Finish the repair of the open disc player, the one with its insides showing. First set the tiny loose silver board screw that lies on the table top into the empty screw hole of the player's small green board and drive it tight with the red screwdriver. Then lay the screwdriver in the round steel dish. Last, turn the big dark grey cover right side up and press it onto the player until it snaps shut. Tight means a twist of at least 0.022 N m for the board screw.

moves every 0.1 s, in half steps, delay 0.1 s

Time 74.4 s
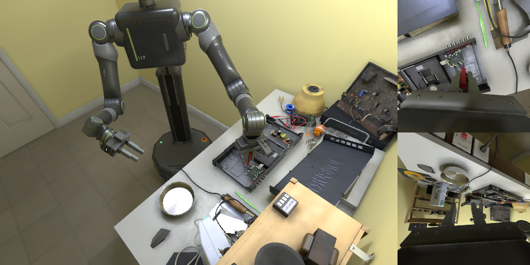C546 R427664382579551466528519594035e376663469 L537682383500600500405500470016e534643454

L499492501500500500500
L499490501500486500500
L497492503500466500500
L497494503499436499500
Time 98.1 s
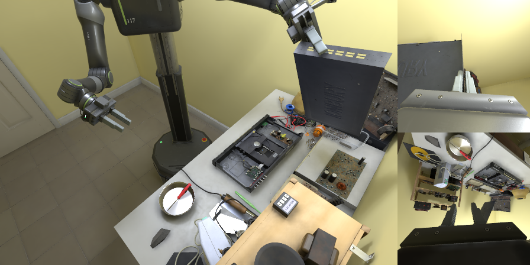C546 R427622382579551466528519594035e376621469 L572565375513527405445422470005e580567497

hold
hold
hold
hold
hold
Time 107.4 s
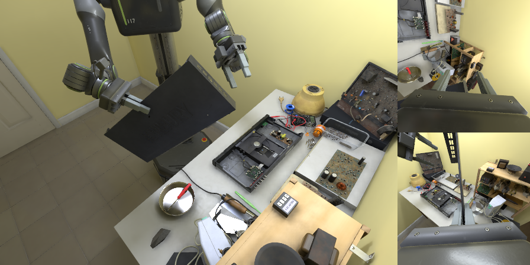C546 R452597376587546484490485402005e390606449 L527597399526559424542422454064e538617484

R458440520462466488500 L476540533511548486500
R454436525459466488500 L461536523508552491500
R451432530457464487500 L447530518506554500500
R450430535454464484500 L432522512503554506500
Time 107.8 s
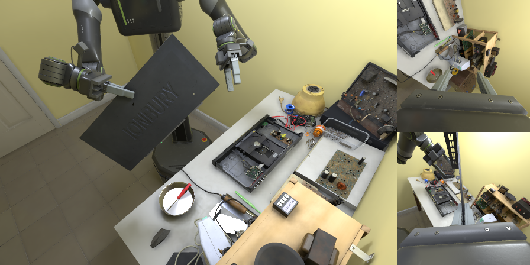C546 R442584381593536497514455412005e379602445 L519606404500563423515423437064e549614497

R447428538453464482500 L421512507497554511500
R445428539452466481500 L414496503492554517500
R446430542452466481500 L411480497486552523500
R447434546453468482500 L409464493479548527500
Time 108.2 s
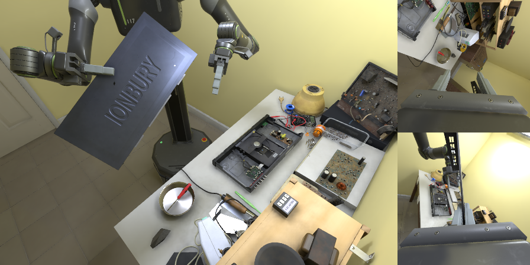C546 R432571388596526510526428436005e370598442 L503607404467559426499422438064e550614500

R447436546454470481500 L409448493475544532500
R450440546457474481500 L412434496471542533500
R453446543460476481500 L415424499468538533500
R455452540464478482500 L421414501468534533500
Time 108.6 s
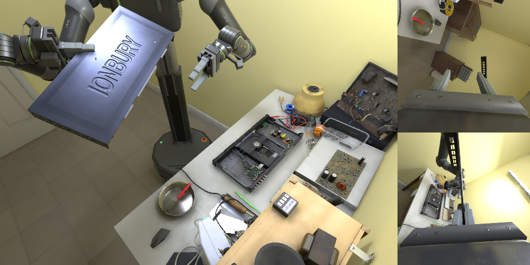C546 R421558397595520525527408471005e359593440 L484595402433533434501411455064e546616497

R462458536470480482500 L429410507467532532500
R474470527477486486500 L437410514465528530500
R487484513 L444412521467524529500
R497492506 L452418526468522525500
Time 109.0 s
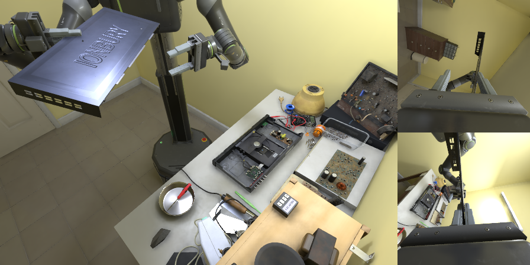C546 R413550403593517534520402493005e352589440 L467574404414496449517403480064e534620487

L459426530469520520500
R501496504499500496500 L472446526476514516500
L488474516
R500496506500500494500 L499494507499502501500
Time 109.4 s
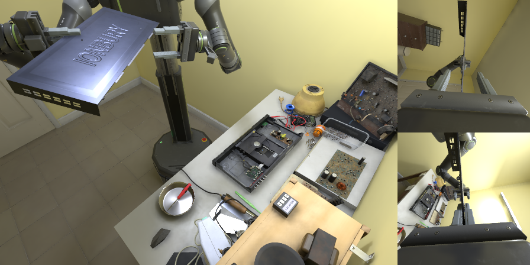C546 R413550403593516533519402493005e352589440 L461563408411479460526404494064e528622483

R501496504
hold
R500496503
hold
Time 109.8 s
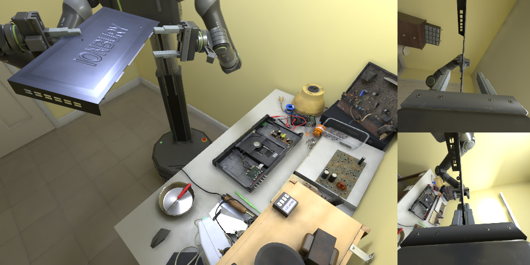C546 R414550403593515534518402493005e352589440 L461563408411479461526404494064e528622483

R500494503 L500500503
hold
R501496504
hold
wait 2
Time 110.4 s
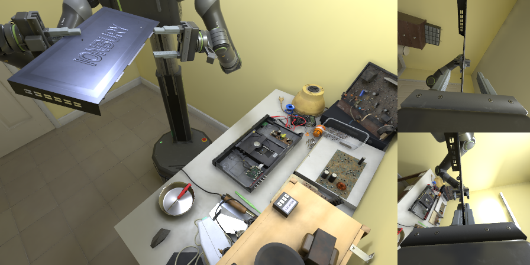C546 R414550403593515534518402493005e352589440 L461563408411479461526404494064e528622483

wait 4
L488500478499514501500
L477498452494526503500
L472496442494530503500
L472496445496528501500
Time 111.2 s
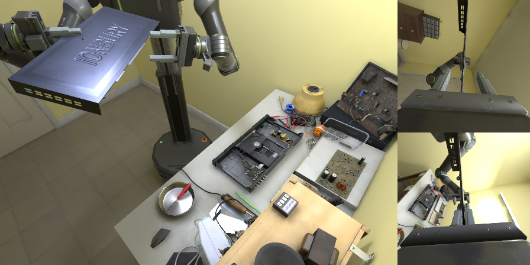C546 R414550403593515533519402493005e353589440 L458563399406476476526404492064e522619471

L471494458496522501500
L468492472496516501500
L466490486497510500500
L462488496
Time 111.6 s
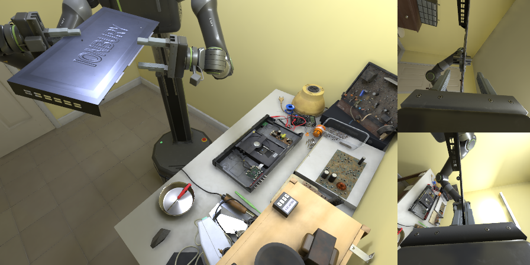C546 R414550403593515534518402493005e352589440 L451562391404475490526404491064e514614460

L460488501
L465488499
L480492500
hold
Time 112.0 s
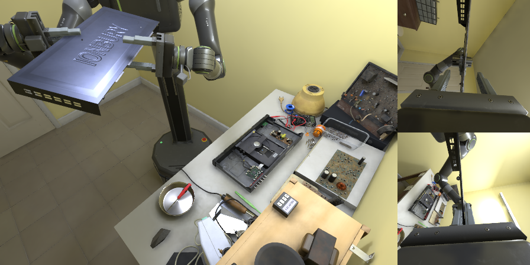C546 R413550403593515534518402493005e352589440 L443560391404475490526404491064e507614457

L501498504
L501498504500500500460
L501498504500500500460
L501498504500500500460
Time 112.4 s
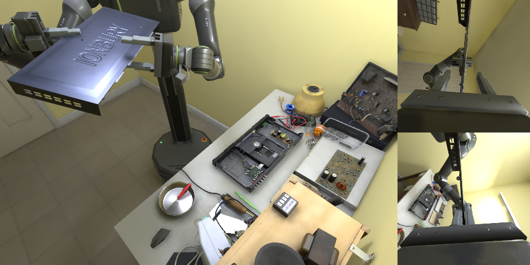C546 R414550403593515534518402493005e352589440 L443560391404475490526404491064e507614457

hold
L500498503500500500460
L501498504500500500466
L501498504
